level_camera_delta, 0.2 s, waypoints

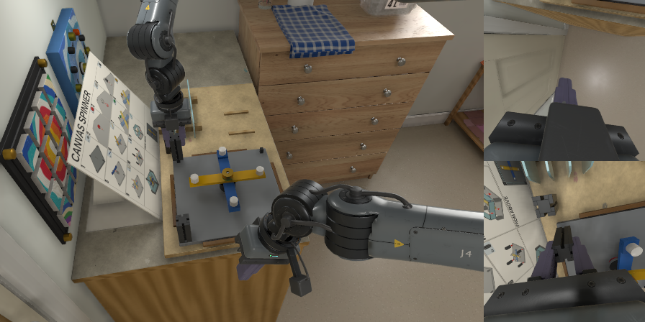R -157 649 653, 0 100 0, 98 0 19, 30. L 28 607 266, -37 93 -7, 91 37 18, 0. Base. Camera 1572, 3 74 67, 100 -4 0

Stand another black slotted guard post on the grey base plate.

R501505500500500500471 B500500500
